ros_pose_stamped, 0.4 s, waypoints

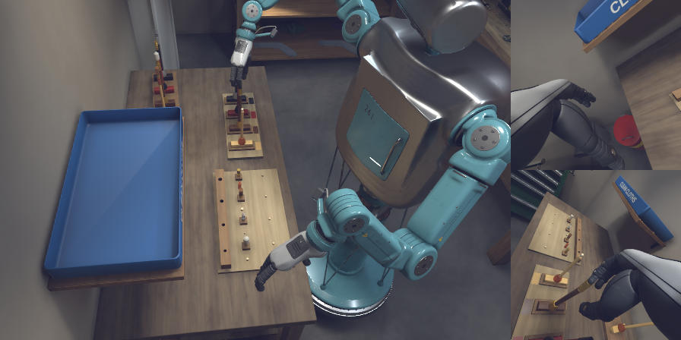R 323 -463 237, 2 2 -100, 76 65 3, 35, tips 15 21 124, 24 71 125, 7 72 125. L 536 249 292, 0 0 -100, -100 0 0, 96, tips 15 12 123, 21 -106 124, 4 -106 125. Base. Camera 782 552 1104, -30 -56 -77, -90 43 4
right_pose: {position: {x: 0.3229, y: -0.4629, z: 0.2367}, orientation: {x: 0.416, y: 0.909, z: 0.015, w: 0.007}}
right_gripper: {position: 0.0349}
right_thumb: {thumb_x: 0.0152, thumb_y: 0.0215, thumb_z: 0.1244}
right_index: {index_x: 0.0239, index_y: 0.0707, index_z: 0.1247}
right_middle: {middle_x: 0.0068, middle_y: 0.0720, middle_z: 0.1254}
left_pose: {position: {x: 0.5356, y: 0.2488, z: 0.2923}, orientation: {x: 0.707, y: -0.707, z: 0.000, w: 0.000}}
left_gripper: {position: 0.0960}
left_thumb: {thumb_x: 0.0152, thumb_y: 0.0120, thumb_z: 0.1231}
left_index: {index_x: 0.0212, index_y: -0.1057, index_z: 0.1242}
left_middle: {middle_x: 0.0041, middle_y: -0.1062, middle_z: 0.1253}
base: {forward: 0.0000, left: 0.0000, turn_left: 0.000}

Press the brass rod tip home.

right_pose: {position: {x: 0.3211, y: -0.4648, z: 0.2408}, orientation: {x: 0.415, y: 0.910, z: -0.001, w: -0.002}}
right_gripper: {position: 0.0372}
right_thumb: {thumb_x: 0.0151, thumb_y: 0.0216, thumb_z: 0.1249}
right_index: {index_x: 0.0244, index_y: 0.0756, index_z: 0.1266}
right_middle: {middle_x: 0.0068, middle_y: 0.0727, middle_z: 0.1254}
left_pose: {position: {x: 0.5366, y: 0.2471, z: 0.2922}, orientation: {x: 0.707, y: -0.707, z: -0.002, w: 0.000}}
base: {forward: -0.0001, left: -0.0001, turn_left: 0.000}
